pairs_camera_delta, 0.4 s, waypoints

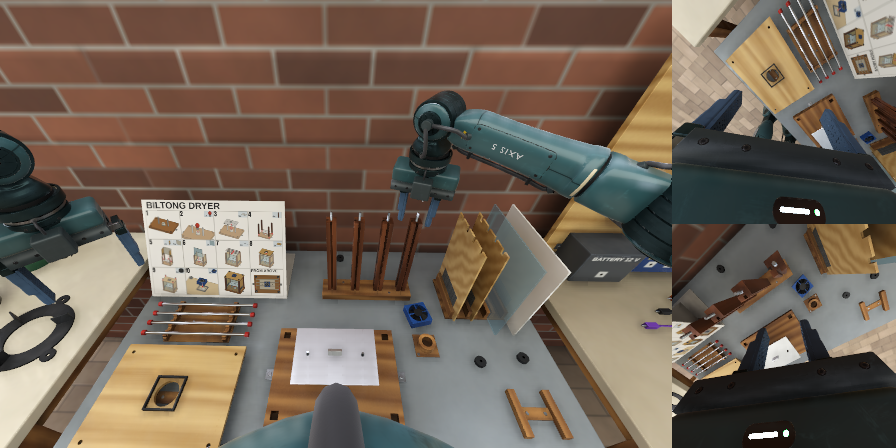R 164 -15 553, 3 72 70, 93 24 -28, 44. L -388 82 430, 0 76 65, 77 -41 48, 110. Base. Head 0 40. Camera 711, 0 -77 -64

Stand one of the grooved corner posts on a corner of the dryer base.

R: position x=+31 y=-32 z=+56 rotation rx=+1.2 ry=-14.6 rz=-12.5 | L: position x=+0 y=+0 z=+0 | base forward=+0 left=+0 turn_left=+0.0 | head pan=+0.1 tilt=+0.0
